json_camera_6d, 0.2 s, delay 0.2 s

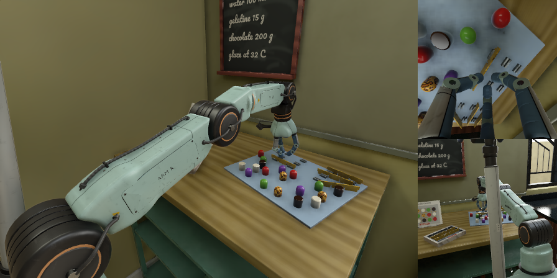R 304 53 867, 20 86 47, 82 -41 40, 18, tips 0 -17 146, 15 8 147, -15 9 147. Base. Camera 454, -3 -92 -39
{"arm": {"position": [0.304, 0.053, 0.867], "rotation": [-0.542, -0.304, 0.783, 0.816, -0.415, 0.403], "gripper": 0.018, "thumb": [0.000, -0.017, 0.146], "index": [0.015, 0.008, 0.147], "middle": [-0.015, 0.009, 0.147]}, "base": [0.000, 0.000, 0.000]}

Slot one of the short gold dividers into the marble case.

{"arm": {"position": [0.304, 0.055, 0.869], "rotation": [-0.544, -0.303, 0.783, 0.813, -0.419, 0.403], "gripper": 0.019, "thumb": [0.000, -0.017, 0.147], "index": [0.015, 0.008, 0.147], "middle": [-0.014, 0.008, 0.147]}, "base": [0.000, 0.000, 0.000]}
